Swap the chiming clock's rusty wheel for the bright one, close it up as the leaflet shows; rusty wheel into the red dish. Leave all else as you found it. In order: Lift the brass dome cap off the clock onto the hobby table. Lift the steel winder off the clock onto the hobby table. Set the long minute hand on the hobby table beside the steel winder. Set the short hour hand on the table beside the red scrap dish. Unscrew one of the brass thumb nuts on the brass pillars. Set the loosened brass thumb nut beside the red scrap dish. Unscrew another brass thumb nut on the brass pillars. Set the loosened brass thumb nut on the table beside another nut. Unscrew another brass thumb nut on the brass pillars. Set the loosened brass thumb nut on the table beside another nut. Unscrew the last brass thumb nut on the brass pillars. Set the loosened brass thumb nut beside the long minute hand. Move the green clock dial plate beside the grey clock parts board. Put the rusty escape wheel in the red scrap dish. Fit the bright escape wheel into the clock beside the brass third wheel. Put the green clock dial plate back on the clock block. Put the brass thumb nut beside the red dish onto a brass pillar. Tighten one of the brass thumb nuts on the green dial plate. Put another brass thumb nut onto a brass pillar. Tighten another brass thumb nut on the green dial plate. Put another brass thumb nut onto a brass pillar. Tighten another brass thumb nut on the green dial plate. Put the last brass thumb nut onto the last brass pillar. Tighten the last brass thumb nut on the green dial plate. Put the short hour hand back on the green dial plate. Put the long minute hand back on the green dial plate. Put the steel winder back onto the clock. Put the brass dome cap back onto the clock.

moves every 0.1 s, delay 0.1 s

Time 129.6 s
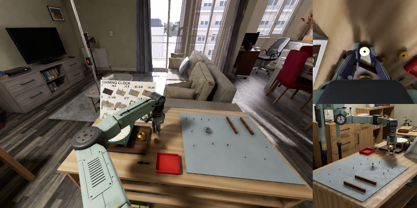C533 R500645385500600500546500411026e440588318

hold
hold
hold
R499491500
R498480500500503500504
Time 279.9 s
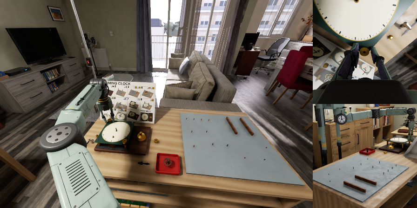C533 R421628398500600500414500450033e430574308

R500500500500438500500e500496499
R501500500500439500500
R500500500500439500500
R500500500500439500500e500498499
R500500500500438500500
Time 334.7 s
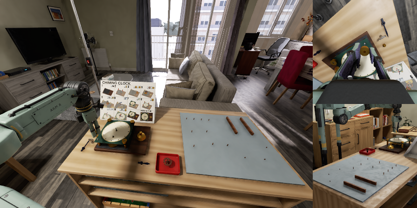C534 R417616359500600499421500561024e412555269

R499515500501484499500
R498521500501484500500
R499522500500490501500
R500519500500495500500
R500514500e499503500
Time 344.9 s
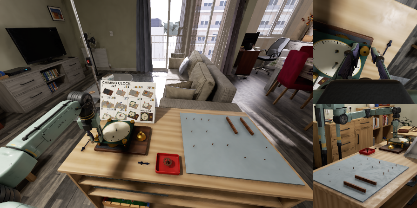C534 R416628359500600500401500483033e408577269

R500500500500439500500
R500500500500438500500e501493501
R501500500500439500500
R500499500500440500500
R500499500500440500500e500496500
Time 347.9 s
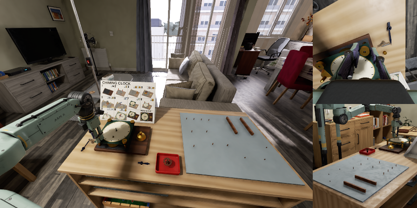C533 R416628359500600500411500546032e410560269

R500500500500546500500e498508500
R501500500500558500500
R501500500500561500500e499506502
R501500500500561500490
R501500500500561500500
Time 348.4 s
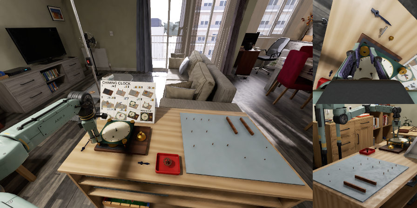C534 R417628359500600500468500595024e410564269

R501500500500562500500e498509499
R501500500500560500500
R501500499500561500500e499505500
R500500499500560500500
R500500499500560500500e499506499
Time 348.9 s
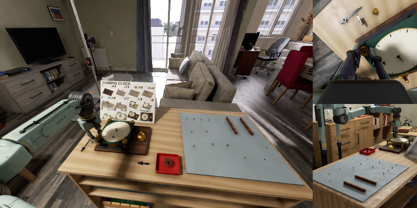C534 R417628359500600500570500572024e409569269

R500500499500561500500
R500500499500561500500e499505499
R500500499500561500500
R500500499500561500500e499505499
R500500500500561500500e500502501
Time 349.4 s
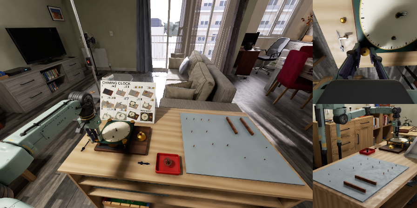C534 R417628359500600500596500472024e408572269

R500500500500561500500
R499500500500561500500e500504500
R499500500500561500500
R499500500500560500500e499505499
R500500500500560500500
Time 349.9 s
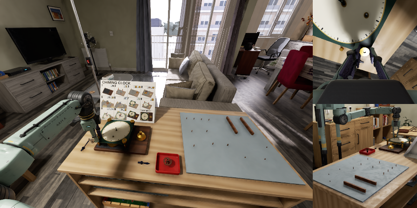C533 R417627359500600500518500402024e408573269

R500500500500561500500e500501501
R500500501500560500500
R500500501500561500500e500504500
R500500501500560500500e500503501
R500500501500557500515
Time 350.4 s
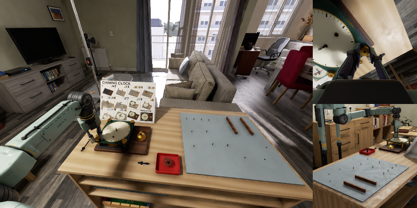C534 R417628359500600500421500438024e408576269

R500500501500537500509
R500500500500511500500
R500500499500479500500e500496499
R500500499500454500500
R500500500500442500500e500496498
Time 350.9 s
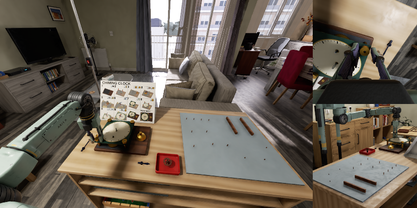C534 R416628359500600500401500483033e408577270

R500500500500438500500
R500500500500440500500e500496498
R501500500500438500500
R500500500500440500500e500495499
R500500500500439500500
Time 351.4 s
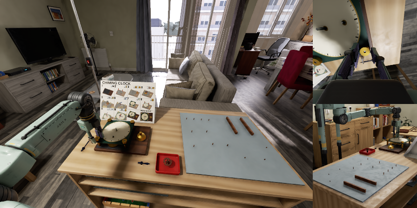C533 R417628359500600500475500403033e408575269

R500500500500439500500e501493501
R501501500500438500500
R500500500500440500500e501493500
R500499500500439499500
R500499500500440500500e501493501
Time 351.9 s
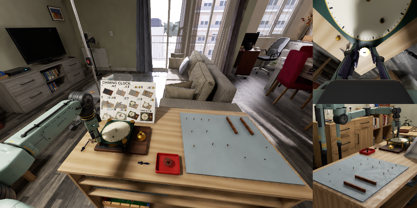C534 R417628359499600500575500434033e408573269

R500500500500440500500
R500500500500439500500e501493501
R500500500500438500500
R500500501500439500500e501494500
R500500500500440500500
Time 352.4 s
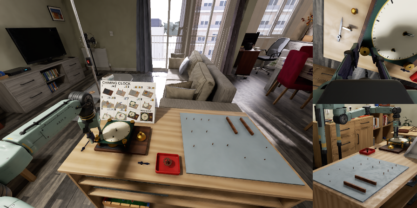C533 R417628359500600500593501537033e409570269

R500500500500440500500e501493499
R500500500500439500500
R499500500500440500500e501493498
R499500500500440500500e502490500
R499500500500438500500
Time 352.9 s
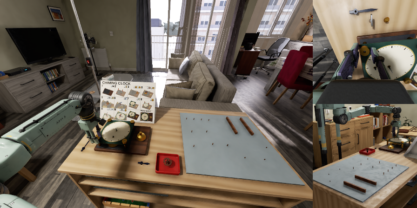C534 R417628359500600499511500599033e409567269

R500500501500439500500e502491499
R500500500500439500500
R500499500500443500500e502490499
R500500499500464500500
R500500499500486500500
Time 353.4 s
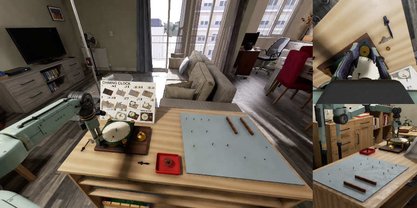C533 R417628359501600500418501557033e410562269

hold
hold
R500500501500501501485
R500500501501505501500
R500500501501525500500
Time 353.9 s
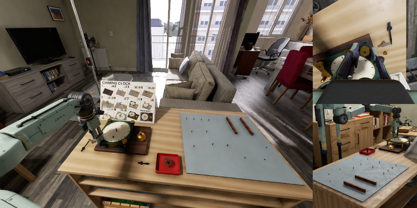C533 R416628359500600500411500546033e410561269

R500500500500546500500e498508499
R500500500500558500500
R500500500500561500500e498509500
R500500500500561500500
R500500500500560500490e499506501
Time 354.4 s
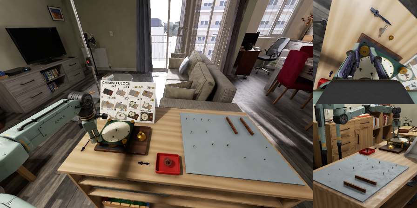C534 R417628359500600501459500591024e409565269

R500500500500560500500
R500500500500560500500e499507500
R500500500500561500500
R500500500500560500500e500504501
R500500501500560500500
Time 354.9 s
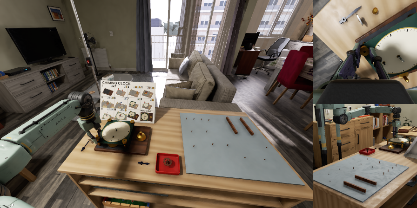C534 R417628359501600500562500579024e409570269

R500500501501560500500e499506500
R500500501501561500500
R500500501501561500500e499505499
R500500501501561500500
R500500501500561500500e500503500
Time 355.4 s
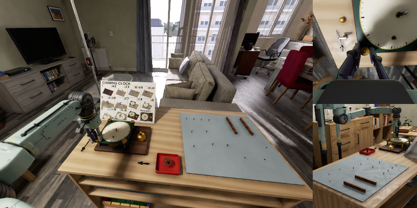C533 R417628359500600499598500483024e408573270

R500500501500561500500
R500500501500561500500e500502501
R500500501500561499500
R500500501500560499500e500502501
R500500501500560500500
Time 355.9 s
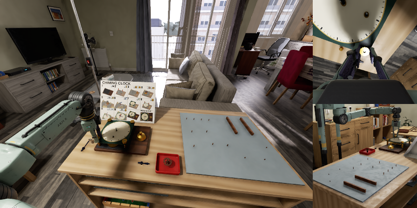C533 R417628359499600499518499402024e408575270

R500500501500561500500e500503501
R500500501500560500500
R500500501500561500500e500502501
R500500501500561500500
R500500501500557500514e500501500
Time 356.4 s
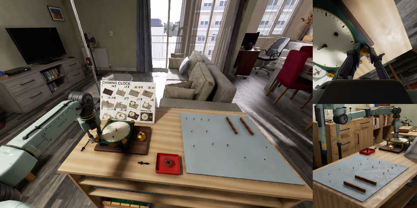C533 R416628359499600500422499438024e408576270

R500500501500537500509
R500500500500511500500
R501501500500479500500
R501501499500454500500e500497499
R500500499500443499500
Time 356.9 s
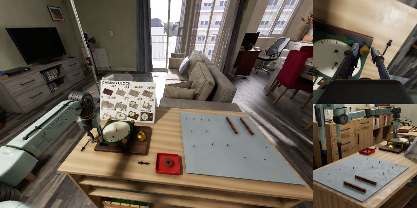C533 R416628359499600500403499475033e408577270

R500499500500442500500e500497498
R500500500500442500500e500497499
R501500500500441500500e500496499
R500500500500440500500e500496499
R500500500500441500500
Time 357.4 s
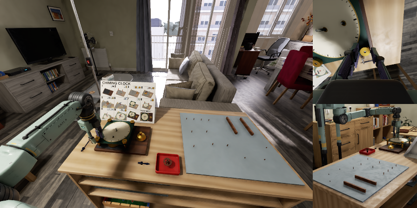C534 R417629359500600500473500404033e408576270

R500500500500440500500e501494501
R500500500500440500500
R500500500500441500500e501494501
R500500500500441499500
R500500500500440499500e500496499
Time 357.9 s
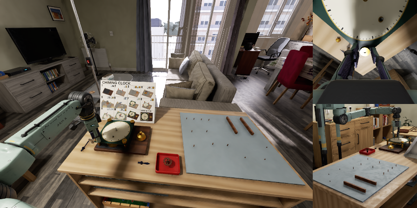C534 R417628359500600500571500429033e408573270

R500500500500440500500
R500500500500440500500e501492501
R500500500500440500500
R500499500500440500500
R500500500500440500500e501493501
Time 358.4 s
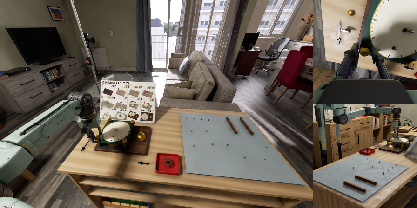C534 R417628359500600500596500528033e408570269

R500500500500441500500
R499500500500440500500e501492500
R500500501500440500500
R499500501500440500500e502491500
R500500500500441500500
